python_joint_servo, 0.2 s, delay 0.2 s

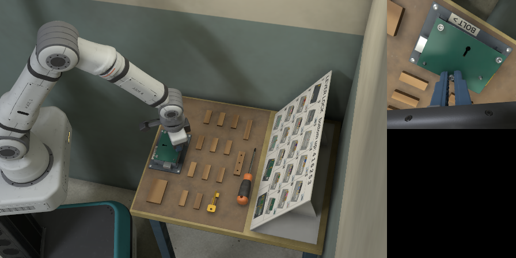R joints -4 30 116 0 34 168, 528 30 49, -1 0 -100, -26 96 1, 8. Torso joints 516. Base. Camera 645 -918 1544, -4 56 -83, 100 -6 -8
arm.servo_j([-0.063, 0.530, 2.028, 0.007, 0.591, 2.932])
arm.gripper.move(0.008)
torso.move(0.516)
base.move(0.000, 0.000, 0.000)

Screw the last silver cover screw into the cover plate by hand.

arm.servo_j([-0.062, 0.527, 2.029, 0.005, 0.592, 2.828])
arm.gripper.move(0.023)
